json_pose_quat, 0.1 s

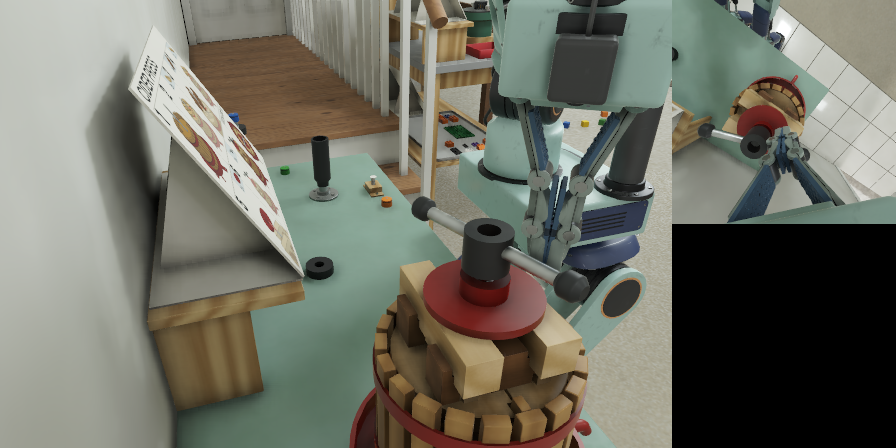R 322 478 1094, 1 0 -100, -78 63 -1, 0. Base. Camera 555 767 1317, -19 -85 -50, -97 25 -5
{"arm": {"position": [0.322, 0.478, 1.094], "rotation": [0.002, -0.429, 0.903, -0.004], "gripper": 0.000}, "base": [0.000, 0.000, 0.000]}

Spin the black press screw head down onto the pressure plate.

{"arm": {"position": [0.356, 0.493, 1.092], "rotation": [0.005, -0.429, 0.903, 0.000]}}
